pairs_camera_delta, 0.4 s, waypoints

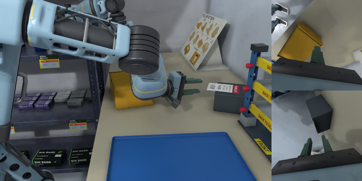R 238 -17 941, 94 -6 34, -11 88 45, 33. L -43 -188 1135, 23 91 34, 74 -39 54, 0. Base. Camera 454, -5 -92 -40

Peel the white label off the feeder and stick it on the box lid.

R: position x=+36 y=+8 z=-3 rotation rx=+0.0 ry=+0.0 rz=-0.1 grip=-10 | L: position x=+0 y=+0 z=+0 | base forward=+0 left=+0 turn_left=+0.0
